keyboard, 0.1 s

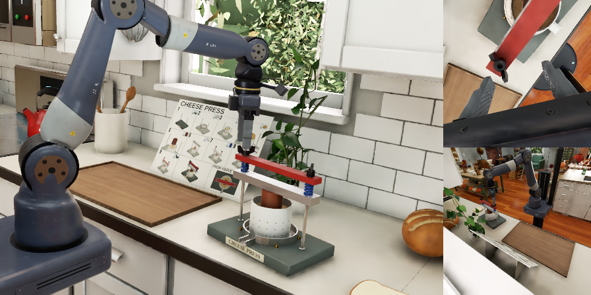R 75 275 1198, 0 100 -1, 12 -1 -99, 70. Base. Camera 539, 2 24 97, 100 -7 0

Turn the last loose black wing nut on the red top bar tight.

> d3 w6
